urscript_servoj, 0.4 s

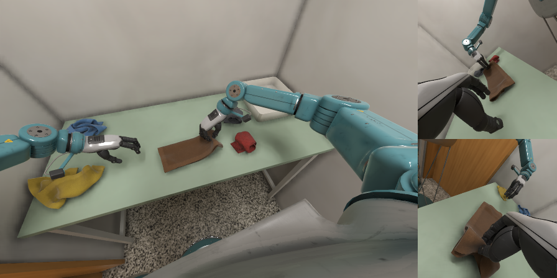R joints 67 44 -72 82 101 -62 -61, 503 -183 857, 0 0 -100, 6 100 0, 4, tips 15 34 124, 21 52 125, 6 54 126. L joints 94 41 -116 80 -24 39 90, 517 138 888, 3 -25 -97, -8 96 -25, 58, tips 15 -10 125, 21 -84 126, 4 -83 125. Torso joints 309. Base. Head -22 52. Camera 137 -28 1357, 57 -23 -79, -38 -93 0
servoj([1.1681, 0.7602, -1.2636, 1.4285, 1.7631, -1.0776, -1.0583]) # right
rq_move(245) # right
set_thumb([0.015, 0.034, 0.124]) # right
set_index([0.021, 0.052, 0.125]) # right
set_middle([0.006, 0.054, 0.126]) # right
servoj([1.6353, 0.7199, -2.0230, 1.3943, -0.4273, 0.6864, 1.5743]) # left
rq_move(100) # left
set_thumb([0.015, -0.010, 0.125]) # left
set_index([0.021, -0.084, 0.126]) # left
set_middle([0.004, -0.083, 0.125]) # left
set_torso([0.309])
set_base([0.000, 0.000, 0.0000])
set_head([-0.3847, 0.9085])

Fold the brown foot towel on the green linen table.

servoj([1.2074, 0.7851, -1.2586, 1.4604, 1.7582, -1.1291, -1.0177]) # right
rq_move(255) # right
set_thumb([0.019, 0.066, 0.109]) # right
set_index([0.019, 0.033, 0.115]) # right
set_middle([0.005, 0.042, 0.119]) # right
set_head([-0.3817, 0.9085])
